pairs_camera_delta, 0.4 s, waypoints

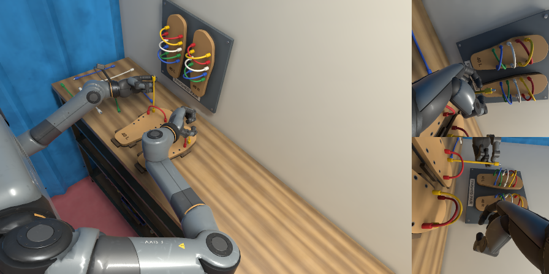R -40 -47 885, 69 11 71, -20 -92 34, 8, tips 17 29 108, 25 64 109, 6 44 75, -13 40 67. L -192 -202 943, 97 12 -23, -25 40 -88, 8, tips 17 -29 108, 25 -64 109, 6 -44 75, -13 -41 67. Base. Camera 779, 15 -64 -75

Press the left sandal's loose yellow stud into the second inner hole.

R: position x=+0 y=+0 z=+0 grip=+1 thumb thumb_x=+0 thumb_y=-1 thumb_z=+0 index index_x=+0 index_y=+0 index_z=+0 middle middle_x=+0 middle_y=+0 middle_z=+0 ring ring_x=+0 ring_y=+0 ring_z=+0 | L: position x=+2 y=+1 z=+0 grip=-7 thumb thumb_x=+0 thumb_y=-3 thumb_z=+0 index index_x=-1 index_y=+8 index_z=+0 middle middle_x=+0 middle_y=+0 middle_z=+0 ring ring_x=+0 ring_y=+0 ring_z=+0 | base forward=+0 left=+0 turn_left=+0.0
